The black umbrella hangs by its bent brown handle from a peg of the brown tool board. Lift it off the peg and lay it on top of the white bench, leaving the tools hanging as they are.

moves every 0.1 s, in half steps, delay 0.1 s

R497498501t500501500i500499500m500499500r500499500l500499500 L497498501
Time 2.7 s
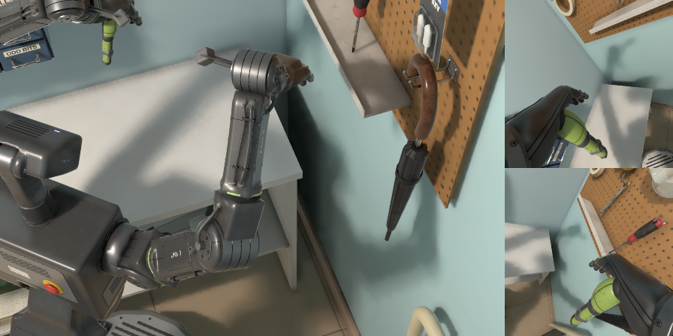C556 R507777470500600501542499591096t515488623i521606624m504606625r487607622l472604602e484786403 L430784520500600500458500409096t515512623i521394624m504394625r487393622l472396602e352774502

R500500494500496494500t500505501i500495501m500495500r500495500l500497502
R507504486502490484500i500493501
R513508475502486475500t500505501m500495500r500495500 L496500499
R516512467504482470500t500505501m500499500r500497500l500497502
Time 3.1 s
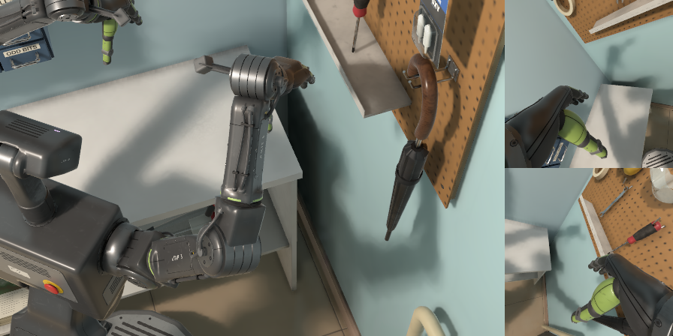C556 R509778469508600502537496593093t515493624i521599625m504602625r488602622l472602604e484787401 L430784520500600500458500409096t515512623i521394624m504394625r487393622l472396602e353774502

R518512466503480467500t500511502i500496501m500498500
R518512466502482465500t500503501i500498500m500499500r500499500
R518512468502484465500t500498499i500501500m500498500
R519512471502484465500
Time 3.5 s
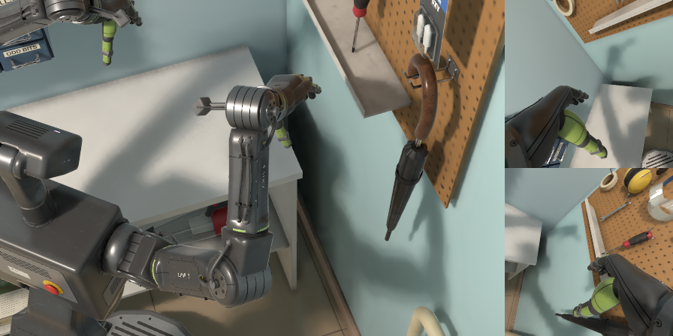C556 R514781461532595507522486596083t515499626i521596626m504600625r488599622l472599605e488795392 L430784519500600500458500409096t515512623i521394624m504394625r487393622l472396602e352774502

R521512471502484465500t500497499
R522512469502484465500
R522512469502486465500
R521512471501488462500
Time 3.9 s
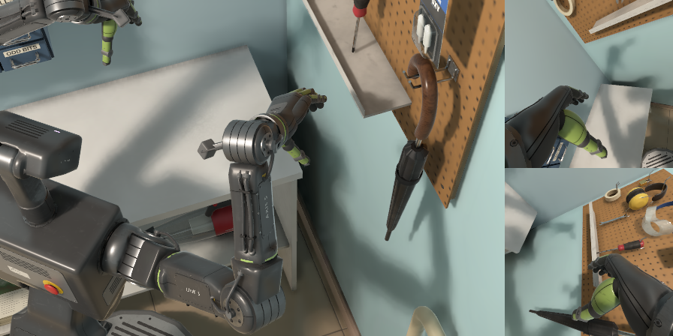C556 R519783456552585513508480598088t515496624i521598626m504599625r488599622l472599605e494807386 L430784519500600500458500409096t515512623i521394624m504394625r487393622l472396602e352774502

R521512471501488462500
R520512473502488465500
R522514474502490465500
R524514475501490462500
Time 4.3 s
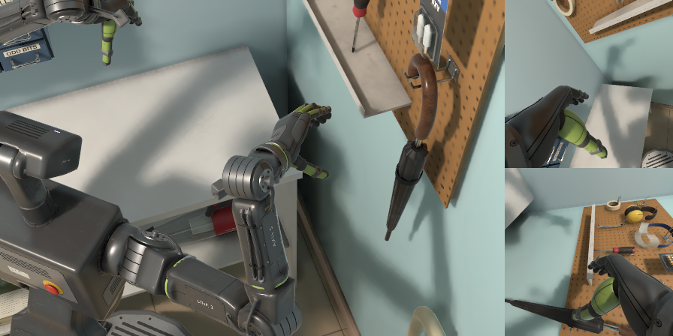C556 R526785449574565521492478597088t515495624i521598626m504599625r488599622l472599605e500821384 L430784519500600500458500409096t515512623i521394624m504394625r487393622l472396602e352774502

R524512475501492462500
R524512475501494462500
R524512475503494463500
R525512477503494463500
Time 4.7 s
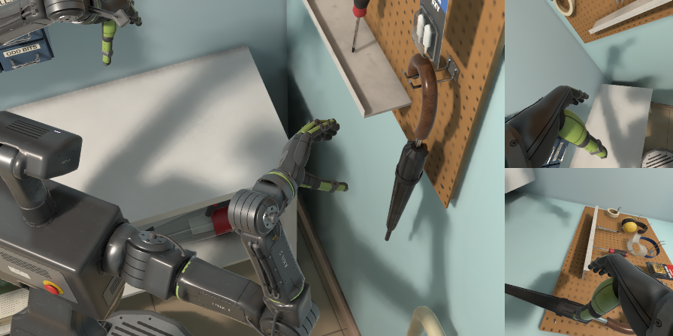C556 R532788444586544525481481596088t515495624i521598626m504599625r488599622l472599605e509838391 L430784519500600500458501409096t515512623i521394624m504394625r487393622l472396602e352774502

R525512477501494462500
R524510479501496462500
R522508480501498466500
R516508485501498473500e506540543
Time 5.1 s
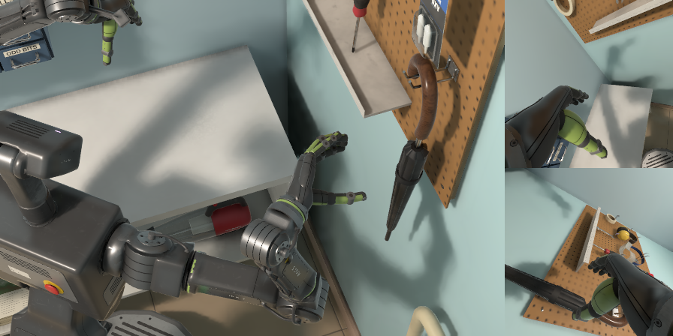C556 R539790438594514531471485595088t515495624i521598626m504599625r488599622l472599605e516852408 L430784520500600500458500409096t515512623i521394624m504394625r487393622l472396602e352774503

R510504489502498482500e501528522
Re500514506
hold
hold
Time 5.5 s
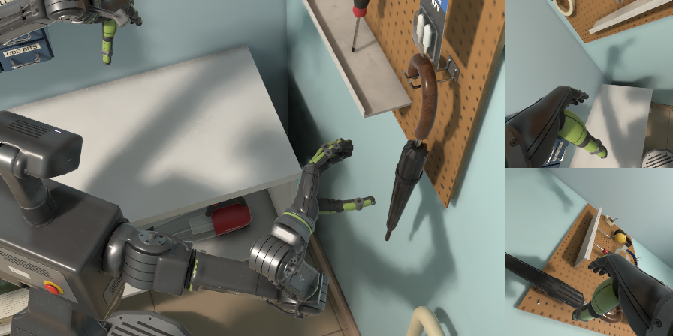C556 R541791437595504532469488594088t515495624i521598626m504599625r488599622l472599605e517858414 L430784520500600500458500409096t515512623i521394624m504394625r487393622l472396602e352774503

hold
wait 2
R495494502
R493494502
hold
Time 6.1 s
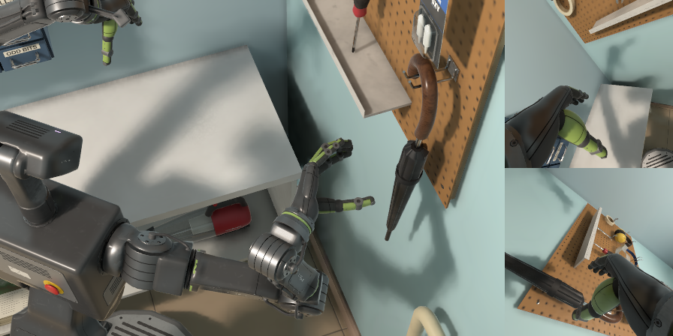C556 R541790437595504532469488594088t515495624i521598626m504599625r488599622l472599605e517857413 L430784520500600500458500409096t515512623i521394624m504394625r487393622l472396602e352774502

hold
hold
R514506507t500505500i500496500m500495500r500495500l501498501
R533516514
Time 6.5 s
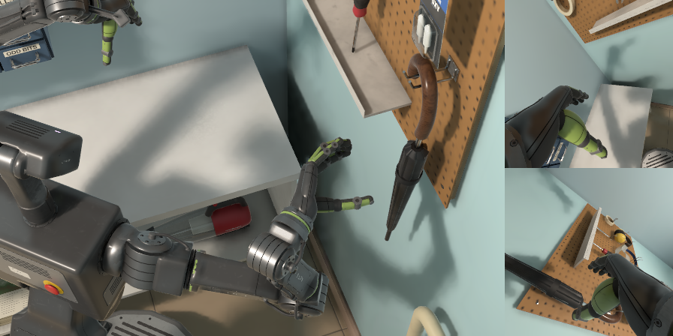C556 R541790437595504531469488594088t515496624i521598626m504599625r488599622l472599605e517857413 L430784519500600500458500409096t515512623i521394624m504394625r487393622l472396602e352774502

R550522520t500505500i500496500m500495500r500495500l500497501
R559524525t500505500i500496500m500495500r500495500l500496502
R563522527t500505500i500496500m500495500r500495500l500498501
R562516524t500505500i500496500m500495500r500495500l500493502
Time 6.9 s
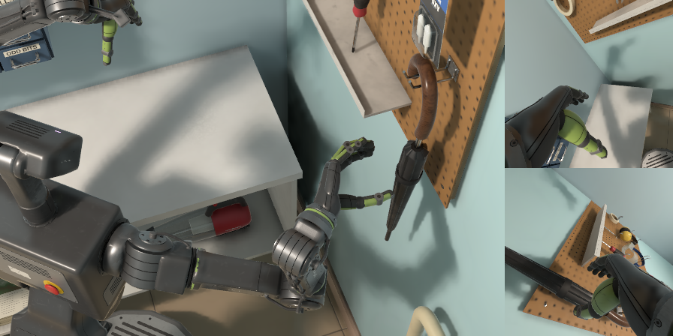C556 R553795441595504532469487594074t515503624i521592626m504591625r488592622l472595607e517862419 L430784520500600500458500409096t515512623i521394624m504394625r487393622l472396602e352774502

R555510519498500499500t500505500i500496500m500495500r500495500l500496501
R545506516t500505500i500496500m500495500r500495500l500496501
R534502512t500504500i500496500m500495500r500495500l500493501
R524500509t500504500i500496500m500495500r500495500
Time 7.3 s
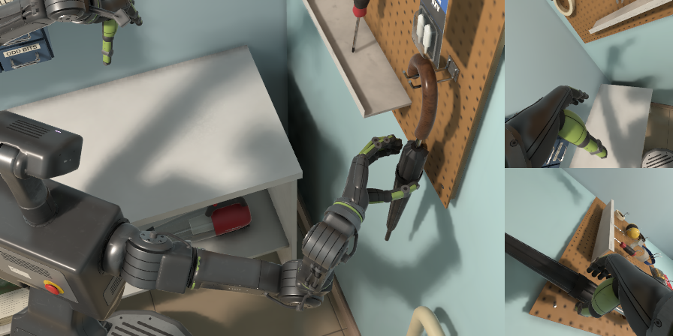C556 R565798446595504532469488594062t515509624i521587626m504585625r488585622l472589609e516865421 L430784520500600500458500409096t515512623i521394624m504394625r487393622l472396602e352774502

R511498504t500504500i500496500m500495500r500495500l500494500
R501498503t500504500i500496500m500495500r500495500l500496500
Rt500504500i500496500m500495500r500495500l500496500
Rt500504500i500495500m500495500r500495500l500495500
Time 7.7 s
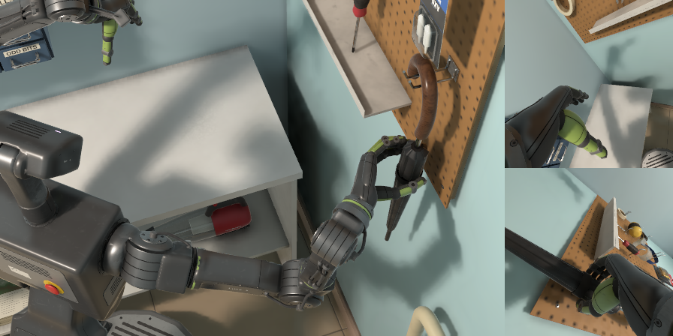C556 R567798447595504532469488594053t515513624i521583626m504580625r488580622l472581609e516866422 L430784520500600500458500409096t515512623i521394624m504394625r487393622l472396602e352774502

Rt500504500i500495500m500495500r500495500l500496500
Rt500504500i500495500m500495500r500495500l500496500
Rt500504500i500494500m500495500r500495500l500495500
Rt500499500i500494500m500499500r500495500l500495500
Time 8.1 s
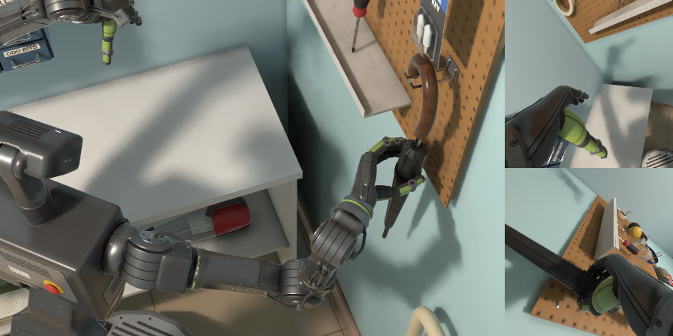C556 R567798447595504532469488594043t515517624i521576626m504573626r488573622l472575609e516866422 L430784520500600500458500409096t515512623i521394624m504394625r487393622l472396602e352774502

Ri500494500r500501500l500495500
Ri500494500r500501500l500495500
Rt500502500i500498500m500499500r500499500
Rt501519497i500492498m500495499r500498499l501499500
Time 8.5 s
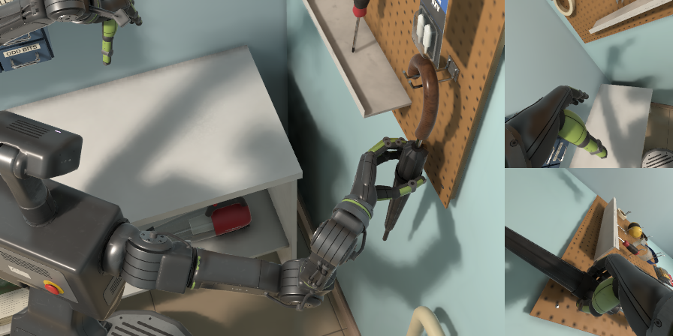C556 R567798447595504532469488594042t515514625i521569626m504572625r488573622l472570609e516866422 L430784520500600500458500409096t515512623i521394624m504394625r487393622l472396602e352774502

Rt503536491i500485495m500491497r500496499l501498500
Rt504545484i499479492m500489496r500494499
Rt504542485i499478492r500495499
Rt504542484i499476492m500488496r500494499
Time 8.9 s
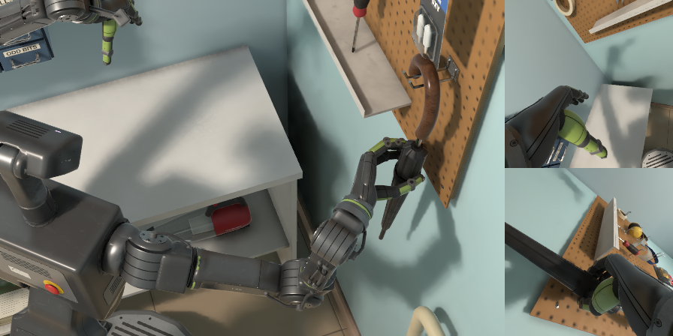C556 R567798447595504532469489594036t516519624i521569625m504570625r487571621l472571610e516866422 L430784520500600500458500409096t515512623i521394624m504394625r487393622l472396602e352774502

R497496497
R498496495l501496499
Rt503541485m501487496
hold
hold
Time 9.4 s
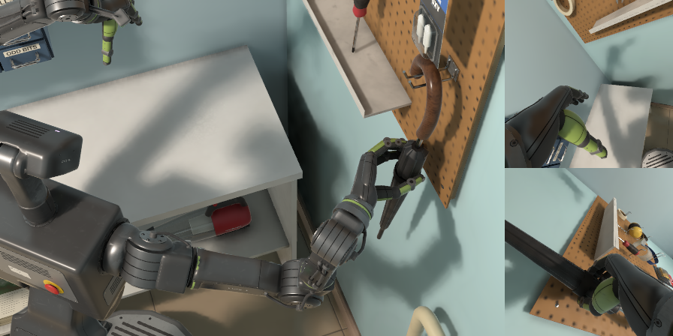C556 R567798446595504532469489594036t516519624i521570625m504570625r487571622l472571609e516865421 L430784520500600500458500409096t515512623i521394624m504394625r487393622l472396602e352774502

R496490501
R496482501
R491472501
R487468502
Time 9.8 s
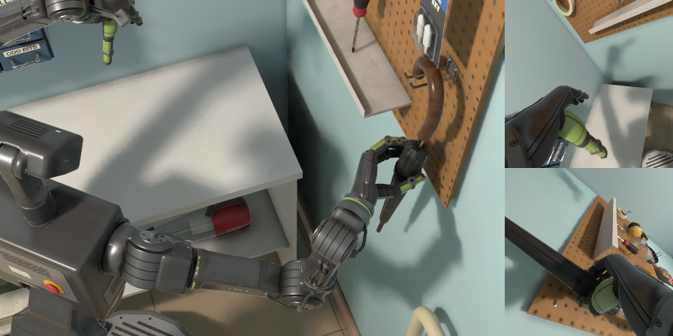C556 R567796447595504532469489594036t518519624i521570625m504570625r487569621l472569609e517864420 L430784520500600500458500409096t515512623i521394624m504394625r487393622l472396602e352774502

R478470501t500542484r501494499
R467476497
R455484490
R448492486t499542484
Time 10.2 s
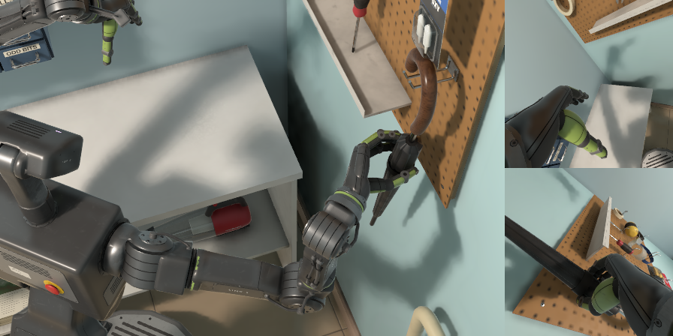C556 R563791446595504532469488594036t518519624i521570625m504570625r488569622l472569609e517860417 L430784520500600500458500409096t515512623i521394624m504394625r487393622l472396602e352774503

R450494484
R458496487
R473496492
Rt498542484
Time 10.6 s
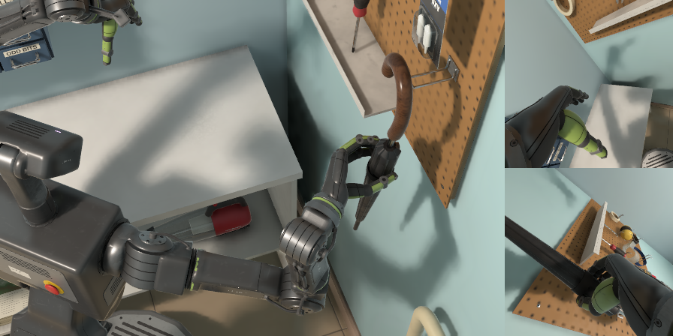C556 R554791444595504532469488594036t518519624i521570625m504570625r488569622l472569609e517860417 L430784520500600500458500409096t515512623i521394624m504394625r487393622l472396602e352774502

hold
hold
R496496499
R494498500
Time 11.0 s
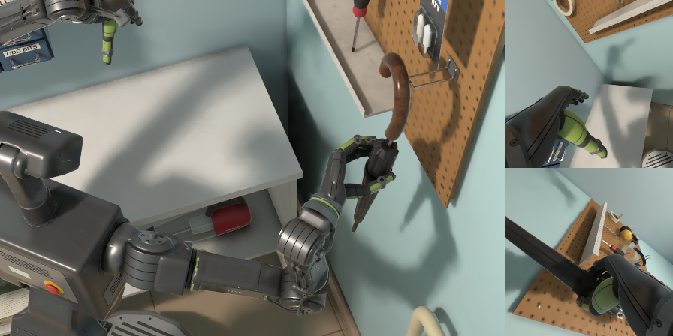C556 R553791443595504532469488594036t517519624i521570625m504570625r488569622l472569609e517860416 L430784520500600500458500409096t515512623i521394624m504394625r487393622l472396602e352774502

R477502505499498497500
R462508512496494499500t497542484
R448516526494490498500
R441524541492488499500e497520503
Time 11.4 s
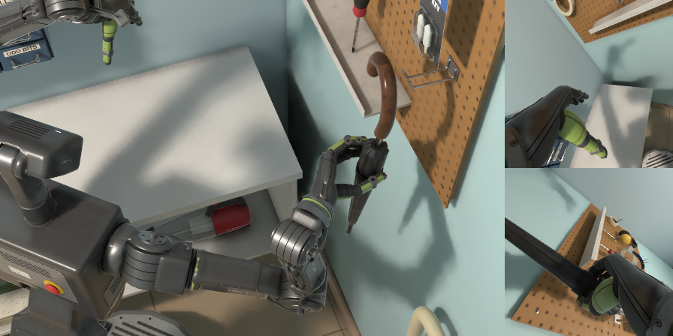C556 R548793445594504534466490594036t516519624i521570625m504570625r488569622l472569609e517861417 L430784520500600500458500409096t515512623i521394624m504394625r487393622l472396602e352774502

R436534554487486500500e496524501
R434540561487484502500e494526494
R433544568486482504500e494524494
R433546569487482506500
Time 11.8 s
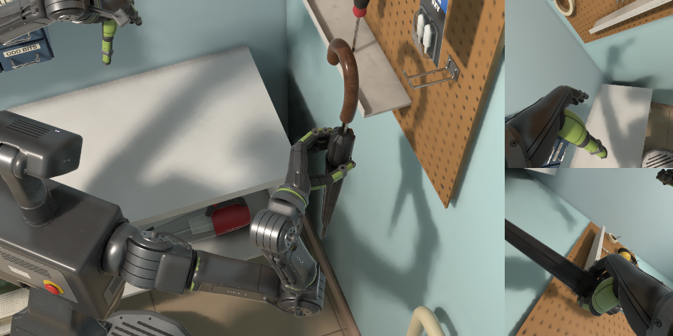C556 R534801458590507544456498590036t516519624i521570625m504570625r488569622l472570609e516865418 L430784520500600500458500409096t515512623i521394624m504394625r487393622l472396602e352774503

R435546570487484508500
R437546571487484508500
R437548571488486511500
R437550571487486512500
